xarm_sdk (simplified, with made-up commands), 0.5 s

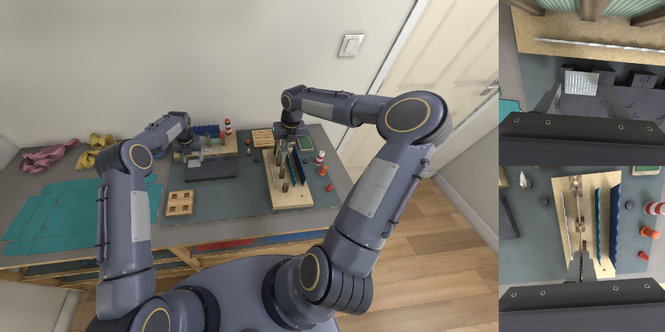R 523 -272 193, 0 0 -100, -13 -99 0, 2. L 659 113 68, 0 0 -100, -10 -99 0, 67. Base. Head -13 52. Camera 48 -18 746, 60 -14 -79, -22 -97 0
right.set_servo_cartesian([522.5, -272.0, 192.8, 179.9, -0.1, -7.4])
right.set_gripper_position(14)
left.set_servo_cartesian([659.1, 113.3, 68.3, 179.9, 0.2, -5.8])
left.set_gripper_position(521)
base.move(0.0, 0.0, 0.0)
head.move(-12.9, 52.0)

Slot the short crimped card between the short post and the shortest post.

right.set_servo_cartesian([523.1, -272.7, 180.8, 180.0, 0.3, -7.4])
right.set_gripper_position(0)
left.set_servo_cartesian([659.0, 113.4, 68.5, 179.9, 0.2, -5.8])
